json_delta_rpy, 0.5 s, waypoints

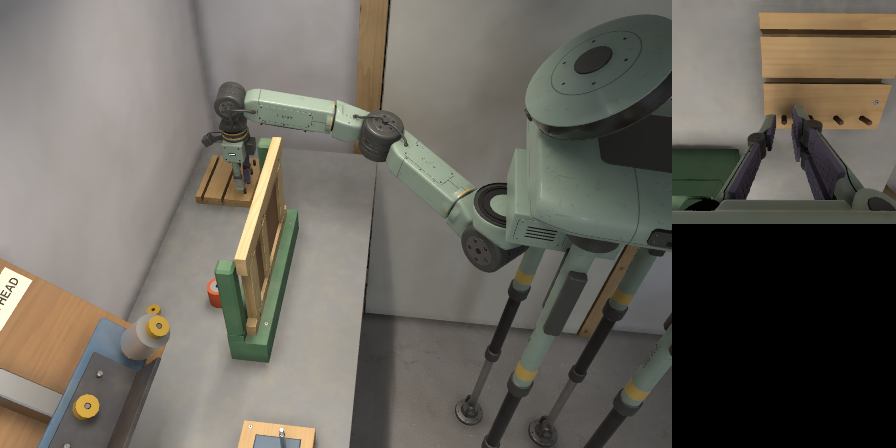R 873 -165 70, 0 0 -100, 11 -99 0, 20. Base. Camera 387 898 1059, 15 -69 -71, -97 -22 1

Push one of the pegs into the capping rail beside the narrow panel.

{"arm": {"position": {"x": 0.7, "y": 0.1, "z": -20.5}, "rotation": {"roll": -0.1, "pitch": 0.4, "yaw": -0.1}}, "base": {"forward": -0.2, "left": 0.2, "turn_left": 0.0}}
